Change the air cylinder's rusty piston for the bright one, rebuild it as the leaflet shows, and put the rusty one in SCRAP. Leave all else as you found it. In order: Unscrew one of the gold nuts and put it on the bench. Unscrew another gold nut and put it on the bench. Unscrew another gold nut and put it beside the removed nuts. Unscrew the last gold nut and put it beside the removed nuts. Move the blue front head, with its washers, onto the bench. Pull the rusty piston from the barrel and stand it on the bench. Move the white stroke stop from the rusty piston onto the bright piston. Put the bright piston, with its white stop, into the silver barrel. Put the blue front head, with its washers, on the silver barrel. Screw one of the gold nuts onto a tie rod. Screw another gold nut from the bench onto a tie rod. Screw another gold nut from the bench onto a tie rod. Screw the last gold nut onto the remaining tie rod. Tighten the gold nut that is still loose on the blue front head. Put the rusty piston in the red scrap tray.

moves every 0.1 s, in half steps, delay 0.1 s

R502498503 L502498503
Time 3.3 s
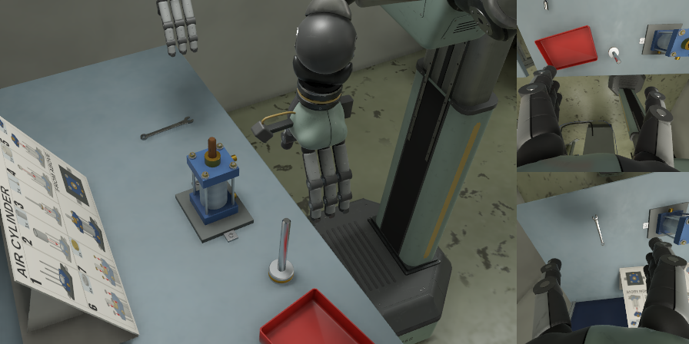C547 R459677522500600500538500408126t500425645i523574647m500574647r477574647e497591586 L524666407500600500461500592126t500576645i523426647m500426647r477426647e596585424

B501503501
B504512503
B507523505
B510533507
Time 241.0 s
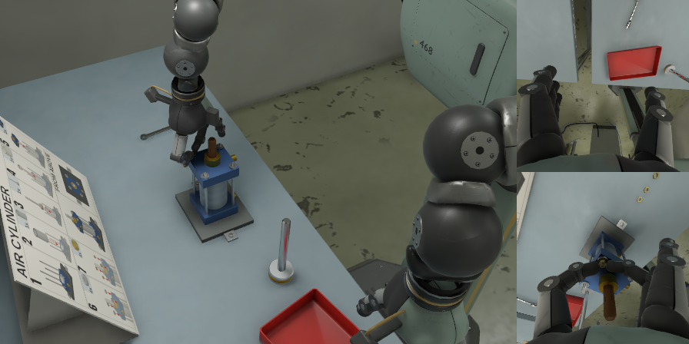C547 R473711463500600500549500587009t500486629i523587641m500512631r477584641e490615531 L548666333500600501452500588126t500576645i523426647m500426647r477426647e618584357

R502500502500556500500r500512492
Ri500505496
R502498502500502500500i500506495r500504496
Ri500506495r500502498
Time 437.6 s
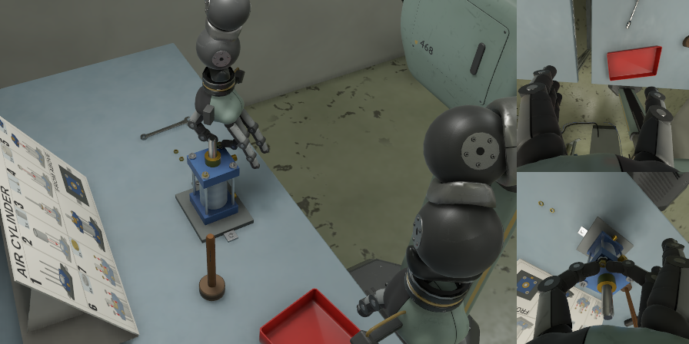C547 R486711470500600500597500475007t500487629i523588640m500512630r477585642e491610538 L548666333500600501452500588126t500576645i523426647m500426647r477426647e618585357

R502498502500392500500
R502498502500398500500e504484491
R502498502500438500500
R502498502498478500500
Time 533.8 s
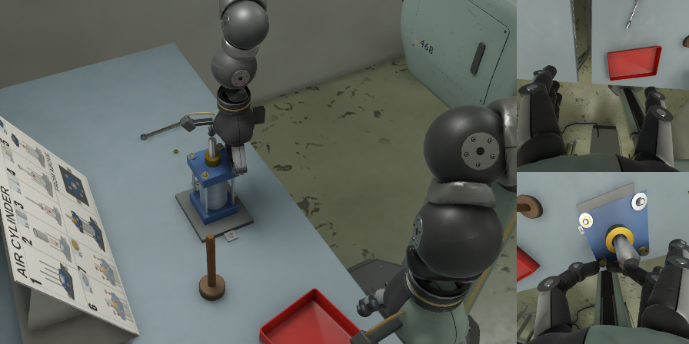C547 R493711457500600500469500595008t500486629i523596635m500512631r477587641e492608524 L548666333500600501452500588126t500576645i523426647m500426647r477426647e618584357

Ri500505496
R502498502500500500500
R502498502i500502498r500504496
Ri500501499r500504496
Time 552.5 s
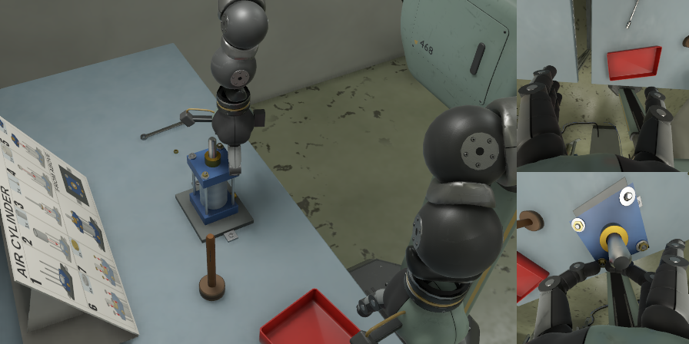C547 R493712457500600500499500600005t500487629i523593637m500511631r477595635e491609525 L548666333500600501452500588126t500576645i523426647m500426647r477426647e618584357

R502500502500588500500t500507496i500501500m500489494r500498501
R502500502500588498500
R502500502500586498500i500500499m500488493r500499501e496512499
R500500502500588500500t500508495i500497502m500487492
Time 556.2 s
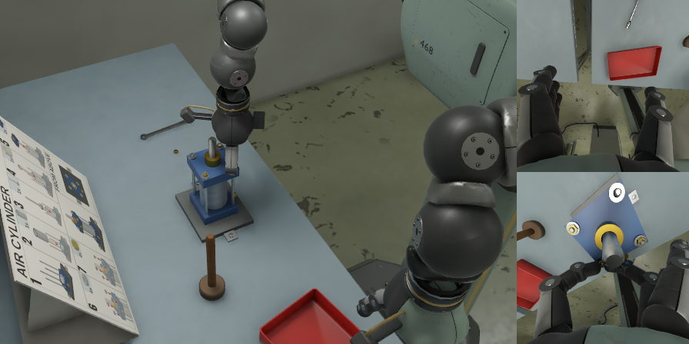C547 R493712457500600500513500599004t500488629i523595635m500510631r477594636e491610525 L548666333500600501452500588126t500576645i523426647m500426647r477426647e618584357

R500500502500598500500t500506497i500496503m500490495r500501499
R500500502500598500500t500506496i500494504r500502499
R500500502500592500500t500507496i500493504m500489494r500502499
R500500502500556500500i500496502m500488493r500501499
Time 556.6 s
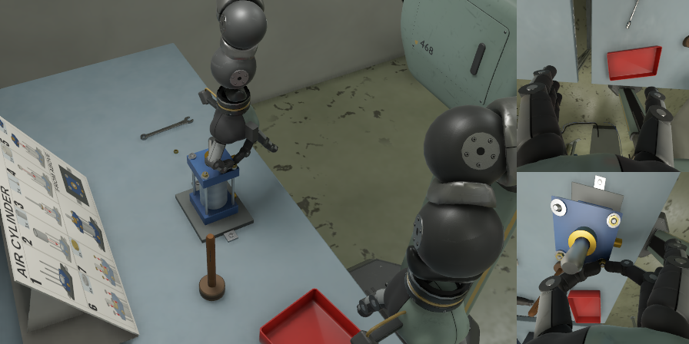C547 R493712457500600500577500564004t500488629i523590639m500510631r477590639e490614526 L548666333500600501452500588126t500576645i523426647m500426647r477426647e618585357

R500500502500520500500t500508495i500496502
Ri500495503m500487492r500499501
hold
Rt500506497m500490495r500501499
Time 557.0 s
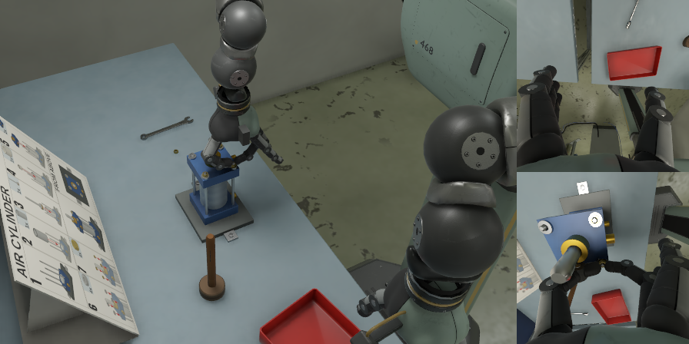C547 R493712457500600500591500542004t500488629i523583643m500510631r477588641e490615526 L548666333500600501452500588126t500576645i523426647m500426647r477426647e618585357

R500500502500496500500t500502499i500501499m500496499
R500500502500490500500t500499500i500503498m500501500r500499500
R500500502500458500500
R502500502500426500500t500498500m500501500e504484493
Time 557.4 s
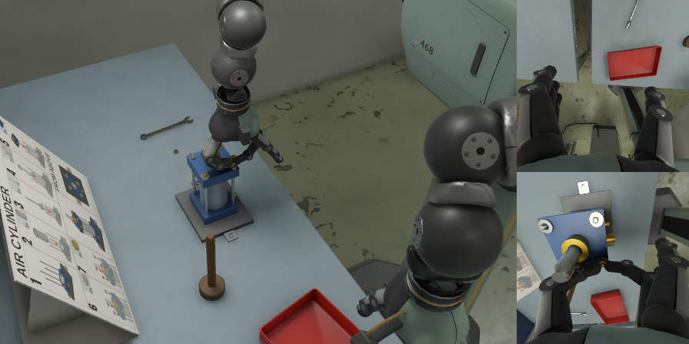C547 R493712457500600500589500545004t500488629i523582643m500510631r477588640e490615526 L548666333500600501452500588126t500576645i523426647m500426647r477426647e618585357

R502500502500412502500t500498500m500501500r500502499
R502500502500410502500m500501500
R502498502498412500500
R502498502500418500500r500500501e505484495
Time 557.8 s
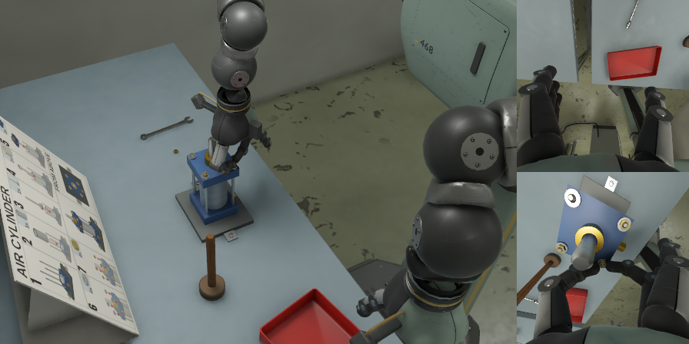C547 R493712457500600500547500588007t500486629i523583642m500512631r477589639e490612525 L548666333500600501452500588126t500576645i523426647m500426647r477426647e618584357

R502500502500450500500i500503498r500501500
R502498502500482500500i500511494r500506496
Ri500514491r500507495
Ri500513491r500510492
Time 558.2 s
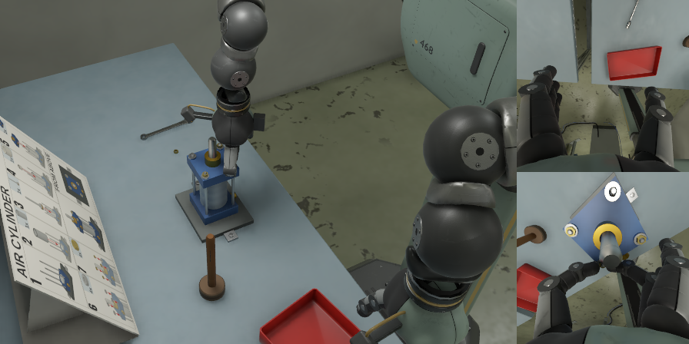C547 R493712457500600500509500600008t500486629i523588640m500512631r477591638e491610525 L548666333500600501452500588126t500576645i523426647m500426647r477426647e618584357

Rt500502500i500509493m500498500r500508493
Rt500505500m500495500
Rm500495500
Rt500504500m500500499r500503497
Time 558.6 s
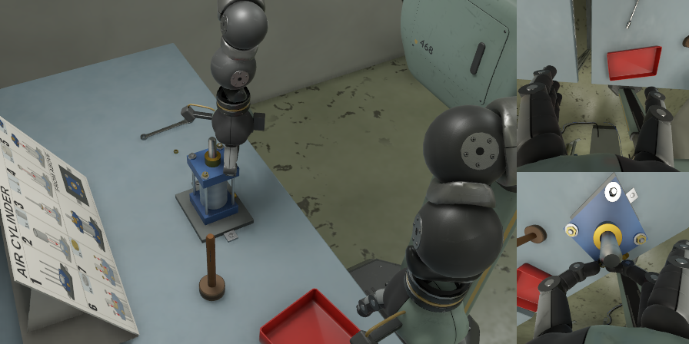C547 R493712457500600500509500600005t500488629i523600632m500511631r477599632e491610525 L548666333500600501452500588126t500576645i523426647m500426647r477426647e618584357

Rt500501498i500502498m500496497
Rt500502497i500499500m500493496r500501499
R501502504500506500500i500498501r500499500
R502500502500538500500t500503498i500498501r500499501
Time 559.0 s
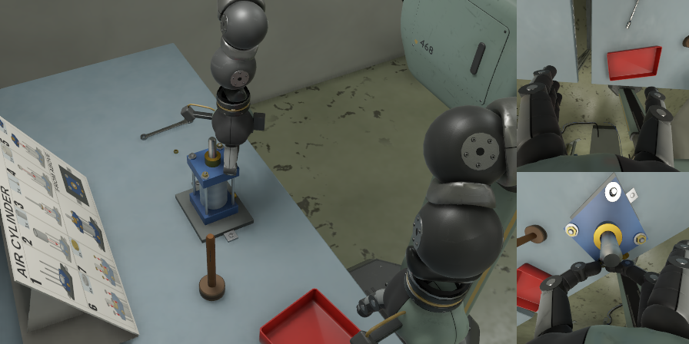C547 R493712457500600500509500600004t500489629i523600632m500510631r477599633e491610525 L548666333500600501452500588126t500576645i523426647m500426647r477426647e618584357

R502500502500572500500t500504498i500499500m500493497r500499501
R502500502500590500500t500505497i500501500m500492496r500499500
R502500502500592500500i500501499r500498501e496514501
R500500502500590500500t500506497i500500499m500491496r500498502
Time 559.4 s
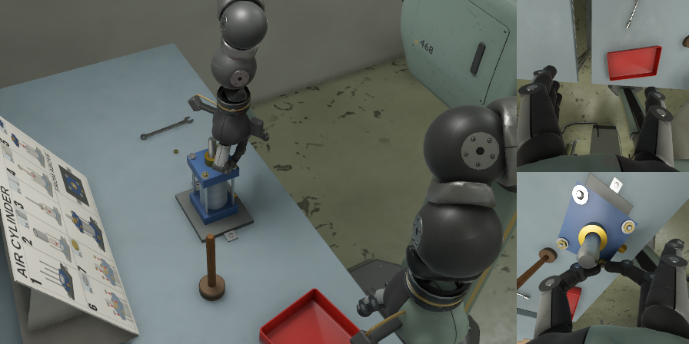C547 R493712457500600500553500585004t500488629i523593637m500510630r477595635e490613526 L548666333500600501452500588126t500576645i523426647m500426647r477426647e618584357

R500500502500584500500t500506496i500497502m500490495r500493504
R500500502500552500500t500507496i500493504m500489494
R500500502500518500500i500493504m500488494r500494504
Rt500508495i500493504m500488493r500493504
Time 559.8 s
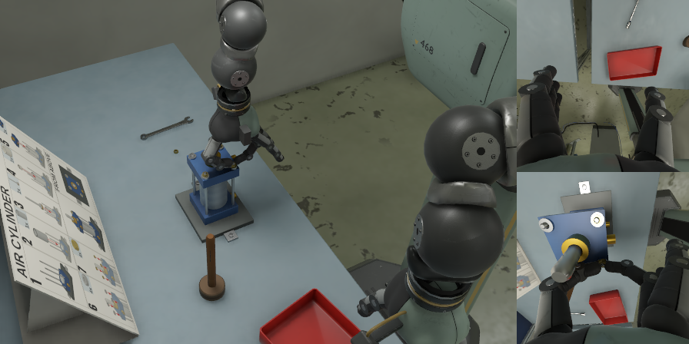C547 R493712457500600500590500544004t500488629i523591638m500510631r477589639e489615526 L548666333500600501452500588126t500576645i523426647m500426647r477426647e618584357

Ri500493504r500493504
Rt500506496i500496502m500490495r500496502
Rt500502499i500501499m500496499r500502499
R502500502498490500500t500499500i500504498m500500501r500505497
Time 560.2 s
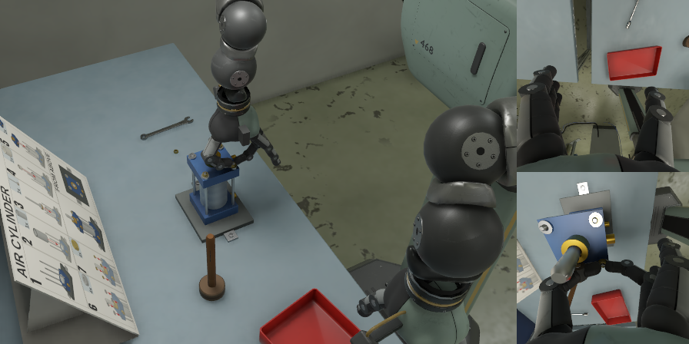C547 R493712457500600500591500542004t500488629i523583643m500510631r477582643e489615526 L548666333500600501452500588126t500576645i523426647m500426647r477426647e618584357

R502500502498458500500i500504498m500501500
R500500502500426500500t500498500e504486493
R500500502500412500500m500502500
R502500502500410502500
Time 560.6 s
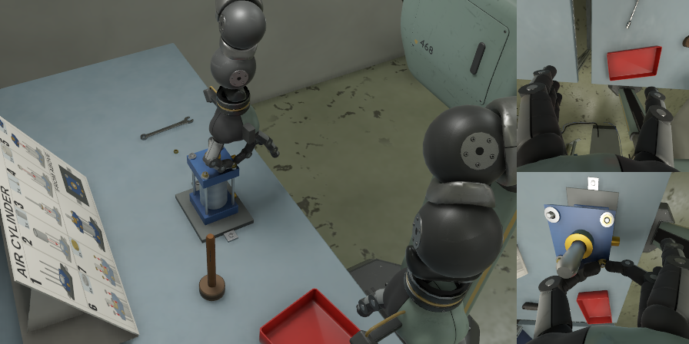C547 R493712457500600500574500567006t500487629i523586641m500511631r477587641e490614526 L548666333500600500452500588126t500576645i523426647m500426647r477426647e618584357

R502498502500410502500e506484493
R501498504500416500500
R502498502500448500500i500503498r500503498
R502498502500484500500i500509494r500509494
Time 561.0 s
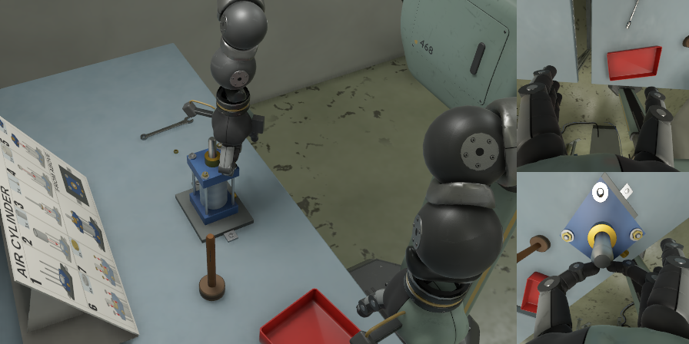C547 R493712457500600500516500599008t500486629i523586641m500512631r477587640e491610525 L548666333500600501452500588126t500576645i523426647m500426647r477426647e618584357

Ri500511492r500512492
R502500502498500500500i500510493r500511492
Ri500507494
Ri500505496r500504497
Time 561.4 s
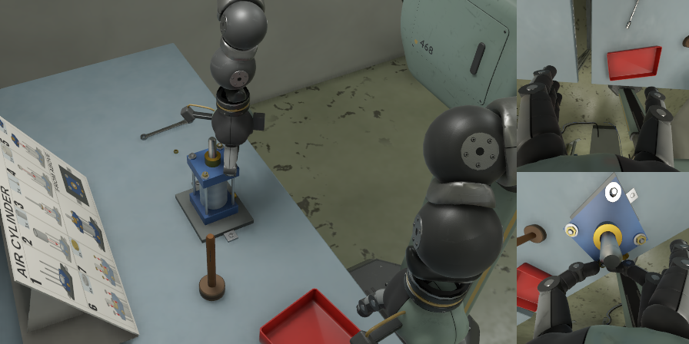C547 R493712457500600500508500600008t500486629i523597634m500512631r477598633e491610525 L548666333500600501452500588126t500576645i523426647m500426647r477426647e618584357

R502498502t500502500i500504497m500498500r500503498
Rt500505500m500495500
Rm500495500
Rt500500499m500499499
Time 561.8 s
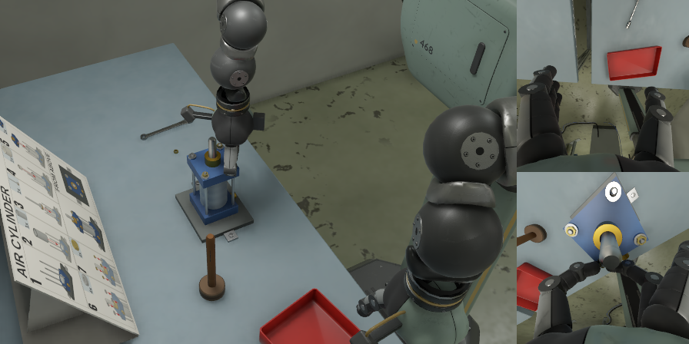C547 R493712457500600499508501600005t500488629i523603629m500511631r477602629e491610525 L548666333500600501452500588126t500576645i523426647m500426647r477426647e618584357

Rt500502498i500498501m500494496r500500499
Ri500497503r500498501
R502500502500506500500t500503498i500496504r500498502
R502500502500538500500i500494505m500494497r500499501
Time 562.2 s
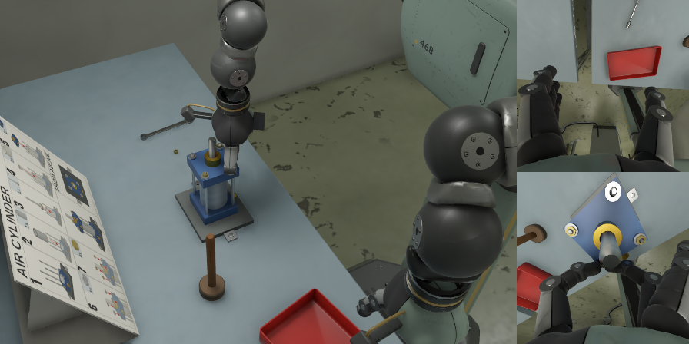C547 R493712457500600499508501600004t500488629i523601630m500510631r477598633e491610525 L548666333500600501452500588126t500576645i523426647m500426647r477426647e618584357

R502500502500574500500t500504498i500496504m500493497r500499500e496512497
R502500502500588500500i500497502m500492496r500498501
R502500502500590500500t500505497i500499501m500491495r500497502
R500500502500590498500t500506497i500497502m500490495r500493504
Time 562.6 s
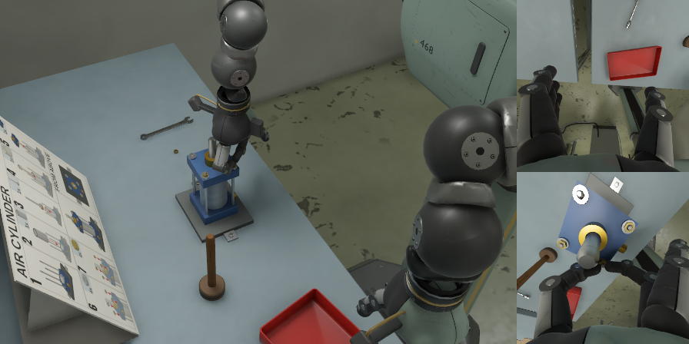C547 R493712457500600499552501585004t500488629i523595636m500510631r477595635e490612526 L548666333500600501452500588126t500576645i523426647m500426647r477426647e618584357

R500500502500584498500t500506496i500495503m500490494r500493504e496514497
R502500502500552500500i500496503m500489494r500493504
R502500502500518500500t500507496i500495503m500488493r500494503
R502500502500504500500i500495503r500495503
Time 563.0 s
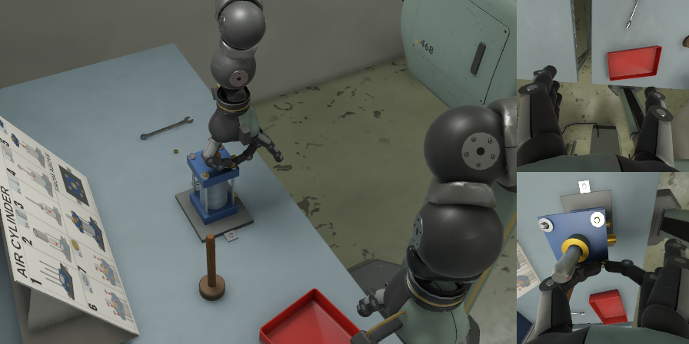C547 R493712457500600499590500544004t500488629i523591638m500510631r477588639e490615526 L548666333500600501452500588126t500576645i523426647m500426647r477426647e618584357

Ri500497502r500495503
Ri500496502r500496502
Rt500506497m500490495
R500500502500498500500t500502499i500499500m500497498r500501500
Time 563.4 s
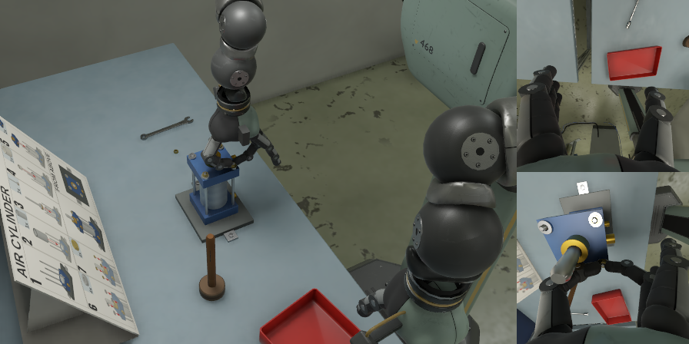C547 R493712457500600500591500542004t500488629i523586641m500510631r477582643e490615526 L548666333500600501452500588126t500576645i523426647m500426647r477426647e618584357

R502500502500490500500t500499500i500503499m500501500r500503499
R502500502500458500500
R502500502500426500500t500498500m500501500r500501499
R502498502500414500500i500500499m500501500e506482493
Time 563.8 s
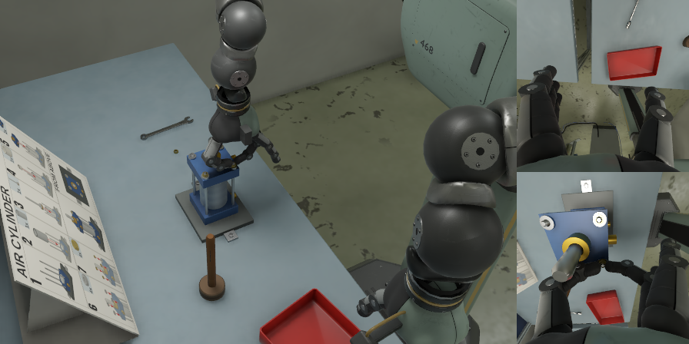C547 R493712457500600500583500555005t500488629i523588641m500511631r477584642e490615526 L548666333500600501452500588126t500576645i523426647m500426647r477426647e618584357

R501498504500412502500i500502498m500501500
R502498502500410502500
R502498502500416500500i500505497r500504498
R500498502500450500500i500510493r500510494
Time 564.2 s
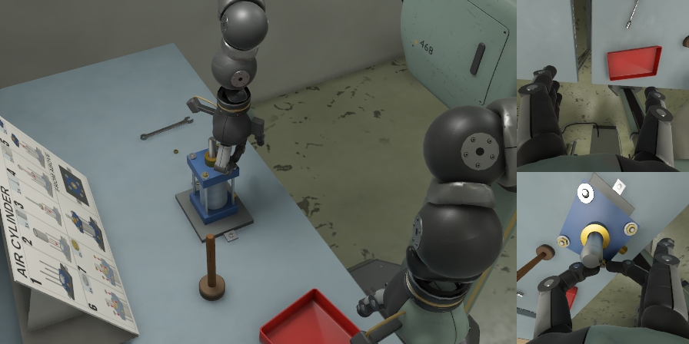C547 R493712457499600500531500595007t500487629i523585642m500512631r477584642e491611525 L548666333500600501452500588126t500576645i523426647m500426647r477426647e618584357

R500500502500482500500i500510493r500514491
Ri500508494r500513491
Ri500512490
Rt500502500m500498500r500505495
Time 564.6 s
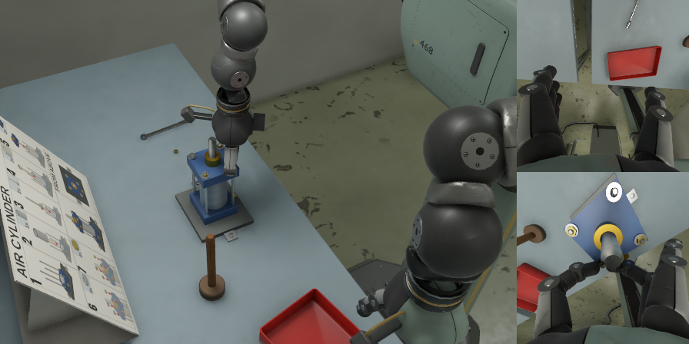C547 R493712457500600500508500600008t500487629i523592638m500512631r477597634e491610524 L548666333500600501452500588126t500576645i523426647m500426647r477426647e618584357

Rt500505500m500495500
Rm500495500r500502498
R502498502t500499500m500499499
Rt500502498i500502498m500494496
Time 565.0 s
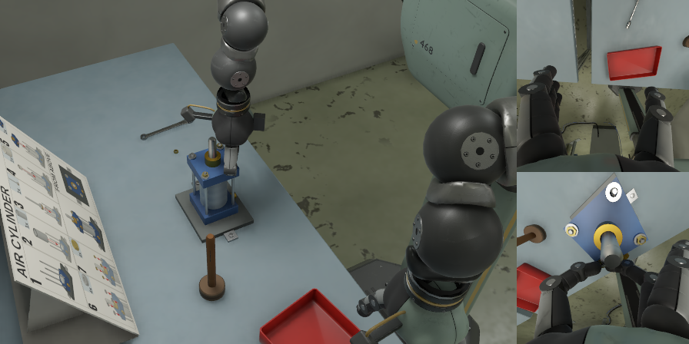C547 R493712457500600500508500600004t500489629i523599632m500511632r477602629e491610524 L548666333500600501452500588126t500576645i523426647m500426647r477426647e618584357

Ri500500499r500498502
Rt500503498i500499501r500497503
Rt500504498i500499501m500494497r500495504
Ri500499501m500493496r500494505
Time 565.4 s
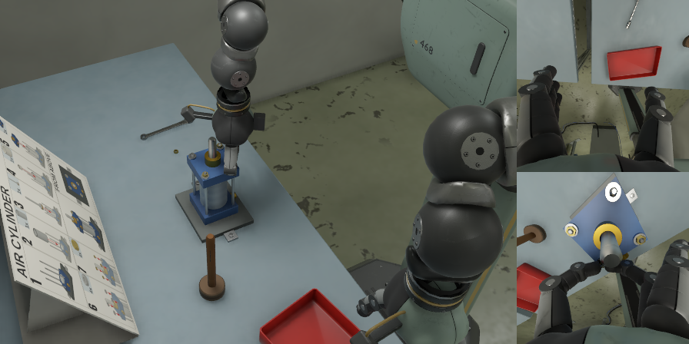C547 R493712457500600500508500600004t500488629i523597634m500510631r477601631e491610525 L548666333500600501452500588126t500576645i523426647m500426647r477426647e618584357

Rt500505497i500498501m500492496r500494505
Ri500497502r500494505
Rt500506497i500497502m500490495r500493505
R502500502498504500500t500506496i500494504m500490494r500493504
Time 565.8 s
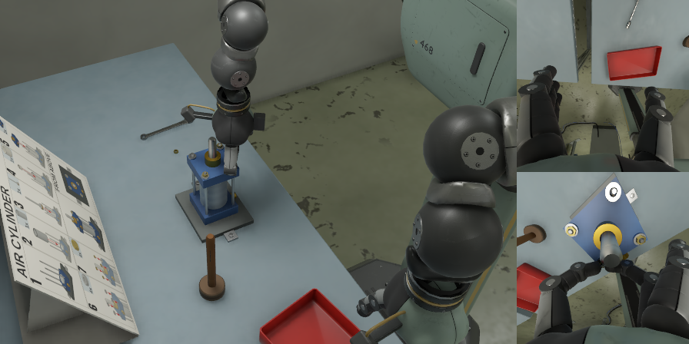C547 R493712457500600500508500600004t500488629i523594636m500510631r477594636e491610525 L548666333500600501452500588126t500576645i523426647m500426647r477426647e618584357

R502500502498520500500t500507496i500493504m500489494r500494504
R502500502500538500500i500493504m500488493r500493504
R502500502500548500500t500508495i500493504r500493504e499504496
R502500502500550500500i500493504
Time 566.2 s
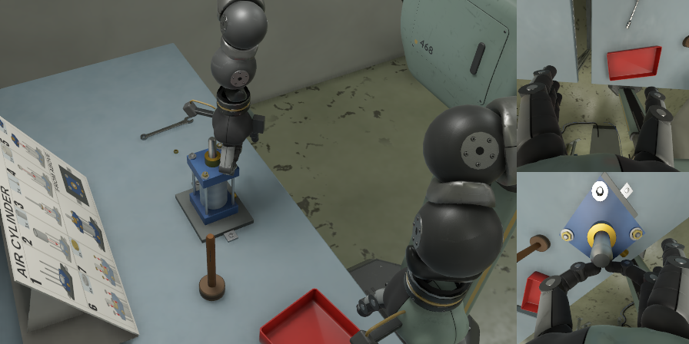C547 R493712457500600500528500596004t500488629i523587640m500510631r477585642e491611525 L548666333500600501452500588126t500576645i523426647m500426647r477426647e618584357

R502500502500548500500i500493504r500495502
R502500502500546500500
R502500502500528500500i500497501r500497501
hold
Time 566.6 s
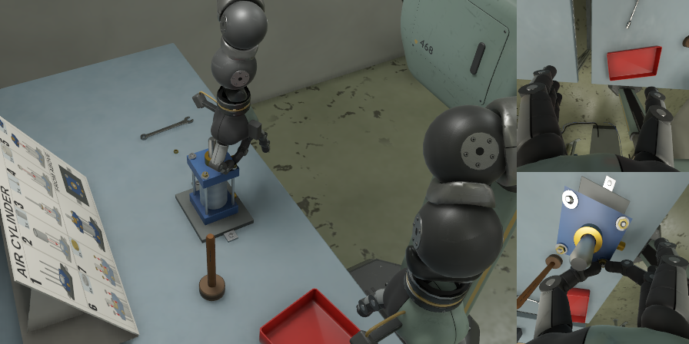C547 R493712457500600500559500581004t500488629i523580645m500510631r477579644e490612526 L548666333500600501452500588126t500576645i523426647m500426647r477426647e618584357

hold
R502500502500500500500t500506496i500499500m500491495
Rt500502499i500500501m500497499
Rt500499500i500501500m500501500
hold
Rt500498500
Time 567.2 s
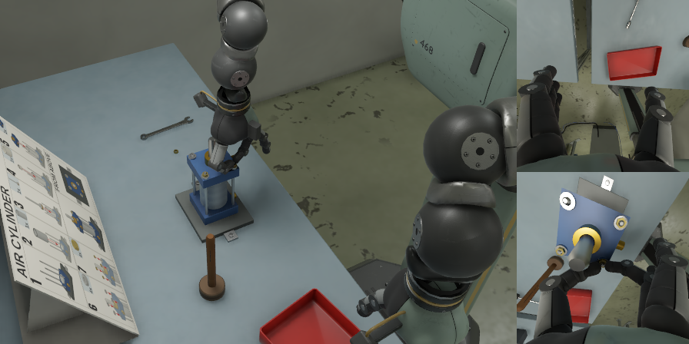C547 R493712457500600500560500580004t500488629i523579645m500510631r477578645e490613525 L548666333500600501452500588126t500576645i523426647m500426647r477426647e618584357

Rm500502500
Rt500497500m500503500
Ri500503499r500503499
Ri500513493r500512494
Ri500517489r500514492
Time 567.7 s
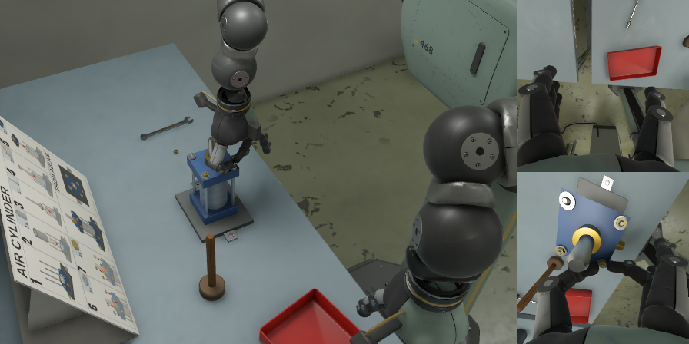C547 R493712457500600500560500580010t500485629i523581644m500513631r477580644e490613525 L548666333500600501452500588126t500576645i523426647m500426647r477426647e618584357

R500494502i500515490r500513492
R500482502i500510492r500513491
R502466502500502500500i500507494r500510492
R501450504500504500500i500504497e511466506
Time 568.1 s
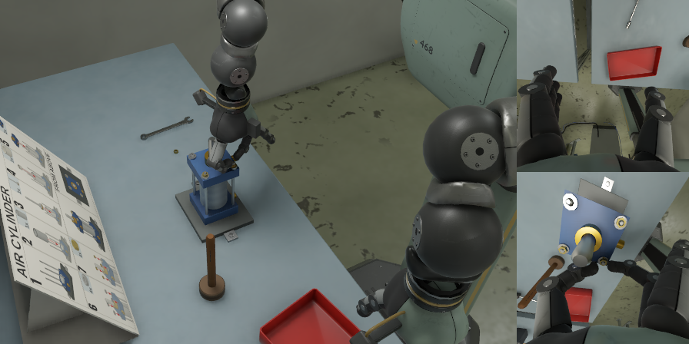C547 R493709457500600500560500580011t500485629i523598633m500514631r477598633e490612526 L548666333500600501452500588126t500576645i523426647m500426647r477426647e618584357

R498438510500506500500i500502498r500502498e521444508
R492434519500508500500i500504496r500502498e521450519
R484438527500508500500e517464528
R474450538500508498500e518464534
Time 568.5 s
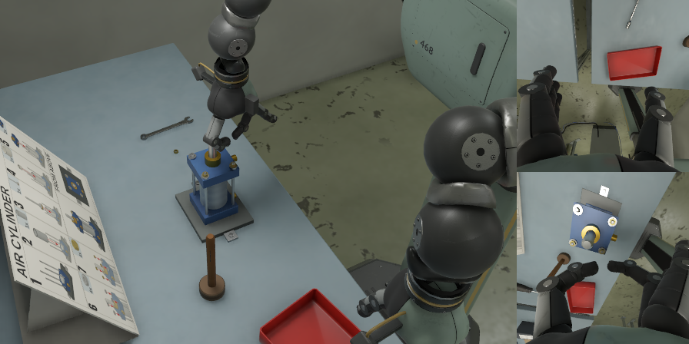C547 R492696459499600500564501577011t500485629i523601631m500514631r477598633e494602529 L548666333500600501452500588126t500576645i523426647m500426647r477426647e618584357

R465462550500508498500r500503498e518468540
R457478563500508500500e512486549
R450488574500508500500r500504496
R445496581500510500500r500503497
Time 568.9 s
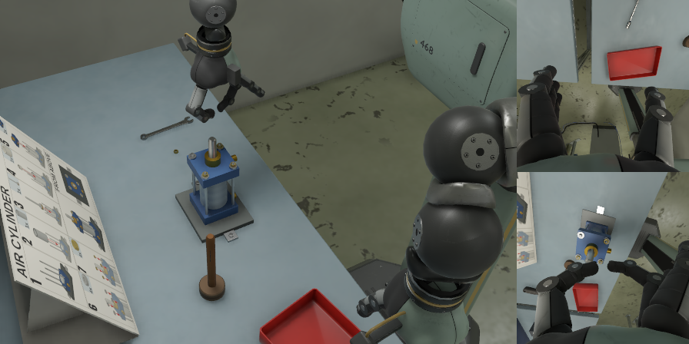C547 R483689471500600500569500573011t500485629i523602629m500514631r477600632e498596539 L548666333500600501452500588126t500576645i523426647m500426647r477426647e618584357

R440498584500510500500
R440500584502510502500
R444502583502510502500
R453510572502510500500e507512536
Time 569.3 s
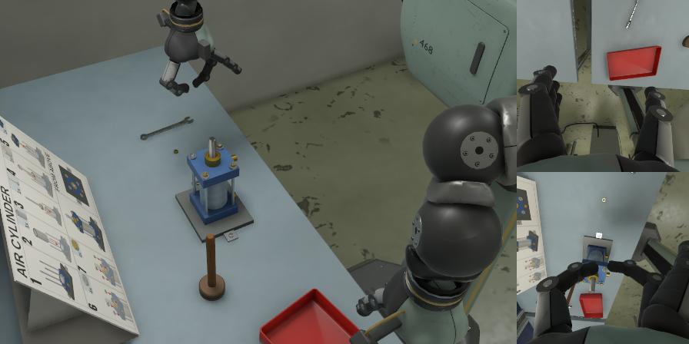C547 R470689489500600499574500567011t500485629i523602629m500514631r477602629e499600553 L548666333500600501452500588126t500576645i523426647m500426647r477426647e618584357

R459520561500508500500e503512523
R466532548500508500500
R474546538502508502500
R484562527502508502500e486540507
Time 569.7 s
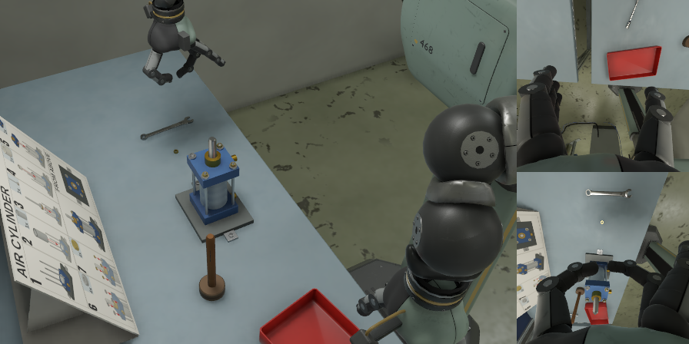C547 R461695501501600499578500562011t500485629i523602629m500514631r477602629e500603561 L548666333500600500452500588126t500576645i523426647m500426647r477426647e618584357

R492574517500508500500
R496586507500510500500
R500596502500510502500e477558491
R502600498500510502500e478570496
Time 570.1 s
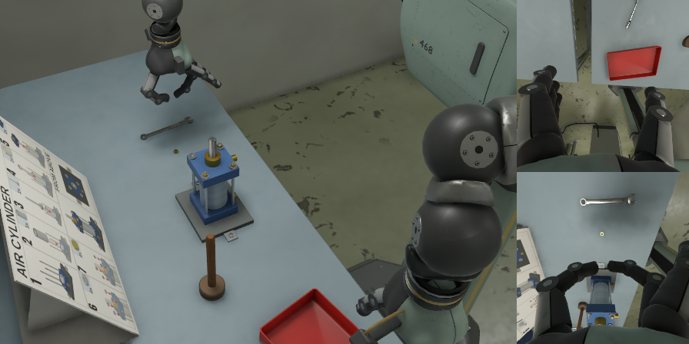C547 R459713504501600500582499557011t500485629i523602629m500514631r477602629e497612562 L548666333500600500452500588126t500576645i523426647m500426647r477426647e618584357

R504602501500512502500e481576494
R504592501498510502500e486566491
R504580501498508500500
R502562500500506500500
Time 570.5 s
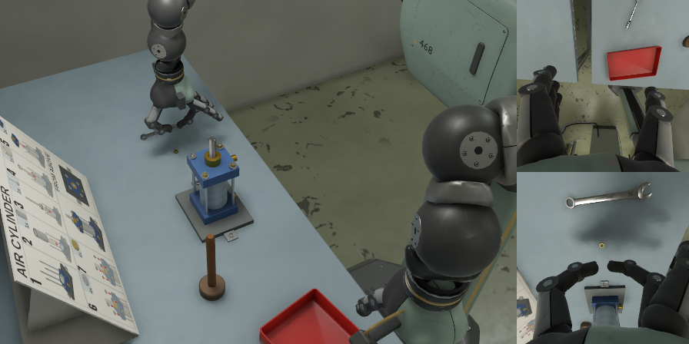C547 R459735504500600500586500550011t500485629i523602629m500514631r477602629e493627561 L547666333500600500452500588126t500576645i523426647m500426647r477426647e618584357

R502546500500504502500
R502524500
hold
R502498500
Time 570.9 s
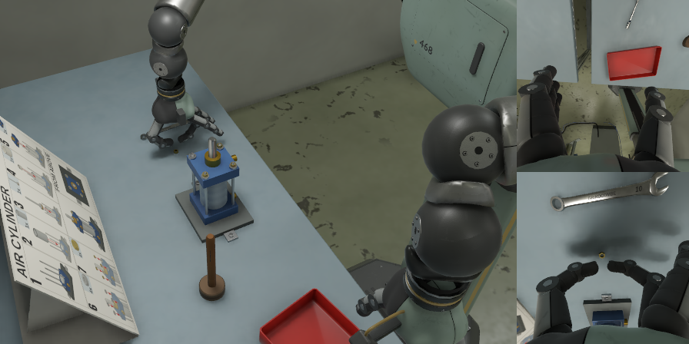C547 R459743504500600500588500548011t500485629i523602629m500514631r477602629e492633559 L548666333500600500452500588126t500576645i523426647m500426647r477426647e618584357

hold
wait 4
R504498499
hold
hold
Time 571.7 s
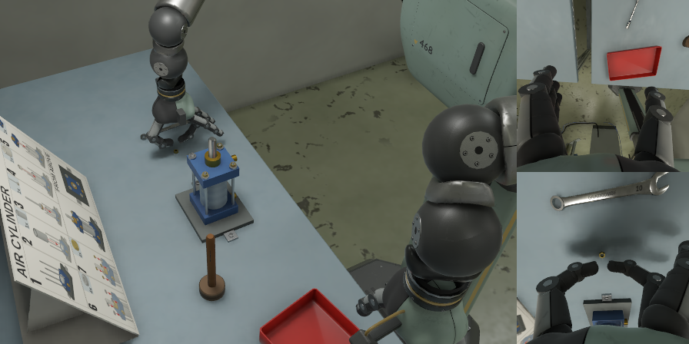C547 R459743504500600500588500548011t500485629i523602629m500514631r477602629e492633559 L548666333500600500452500588126t500576645i523426647m500426647r477426647e618584357

hold
R502514502503500496500
R500528502504500493500
R500528500
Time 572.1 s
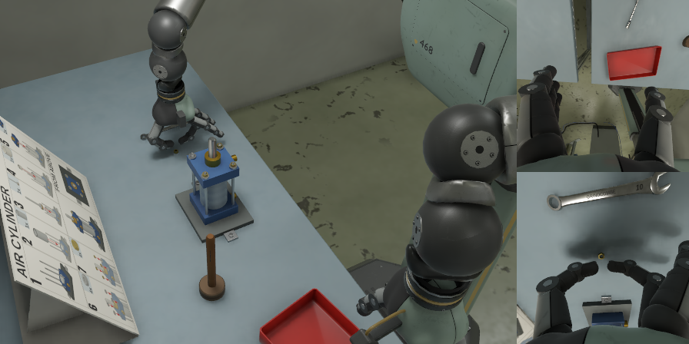C547 R459745504502600501588498548011t500485629i523602629m500514631r477602629e491633557 L548666333500600500452500588126t500576645i523426647m500426647r477426647e618584357

R500522500
hold
R504500503
hold
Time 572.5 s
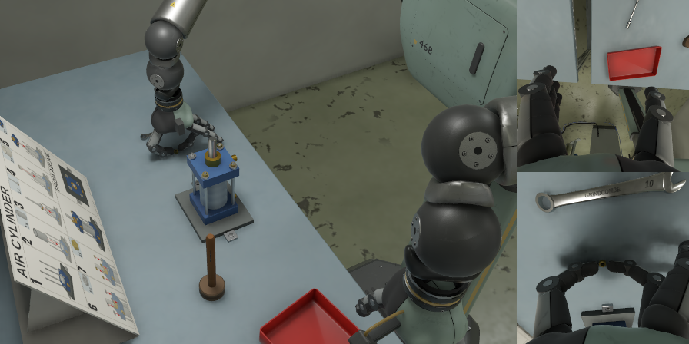C547 R459750504503600501588497548011t500485629i523602629m500514631r477602629e490636555 L547666333500600500452500588126t500576645i523426647m500426647r477426647e618584357

hold
Rt500502500m500498500
Rt500505500m500495500
Rm500495500
